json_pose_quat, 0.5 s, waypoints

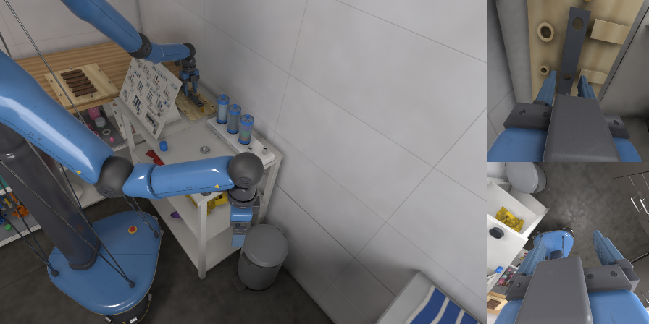R 591 -300 267, 0 0 -100, 0 -100 0, 94. L 378 642 57, 4 -5 -100, -81 -59 0, 44. Base. Camera 523 -698 931, 10 69 -72, 99 -4 11
{"right": {"position": [0.591, -0.300, 0.267], "rotation": [0.000, 1.000, 0.000, 0.000], "gripper": 0.094}, "left": {"position": [0.378, 0.642, 0.057], "rotation": [0.015, 0.892, -0.451, 0.028], "gripper": 0.044}, "base": [0.000, 0.000, 0.000]}

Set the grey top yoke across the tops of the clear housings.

{"right": {"position": [0.591, -0.300, 0.266]}, "left": {"position": [0.378, 0.642, 0.041], "rotation": [0.014, 0.892, -0.451, 0.028], "gripper": 0.017}}
